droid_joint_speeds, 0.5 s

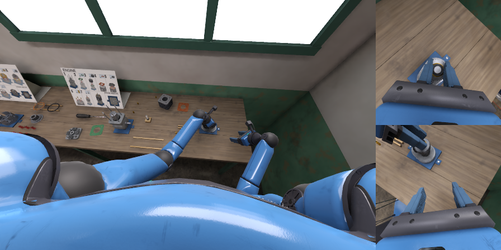R joints 27 -6 113 32 -91 118, 461 -275 126, 44 37 -82, 65 -76 0, 66. L joints -30 22 71 17 -60 150, 576 -134 88, 33 -48 -81, -82 -57 0, 28. Torso joints 801. Base. Head 5 60. Camera 96 5 860, 50 4 -87, 9 -100 0

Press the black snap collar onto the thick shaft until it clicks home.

[0.00, -0.01, 0.01, 0.00, 0.00, 0.00, 0.30, -0.01, -0.02, 0.07, -0.02, -0.05, 0.02, 1.00, 0.001, 0.000, 0.000, 0.000, 0.00, 0.00]
